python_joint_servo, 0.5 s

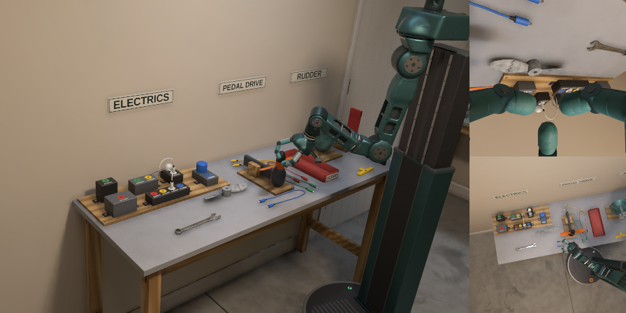R joints 27 0 119 -21 -109 -42, 421 -201 992, 62 -23 -75, 77 32 55, 25, tips 0 -21 137, 18 10 136, -18 10 137. Torso joints 811. Base. Camera 1341 1286 1773, -40 -82 -41, -91 40 9
arm.servo_j([0.465, 0.007, 2.080, -0.373, -1.902, -0.728])
arm.gripper.move(0.025)
arm.move_thumb(0.000, -0.021, 0.137)
arm.move_index(0.018, 0.010, 0.136)
arm.move_middle(-0.018, 0.010, 0.137)
torso.move(0.811)
base.move(0.000, 0.000, 0.000)

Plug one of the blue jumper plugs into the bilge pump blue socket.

arm.servo_j([0.753, -0.068, 1.936, 0.115, -1.940, -0.463])
arm.move_index(0.018, 0.011, 0.137)
arm.move_middle(-0.018, 0.011, 0.136)
base.move(0.000, 0.000, -0.001)
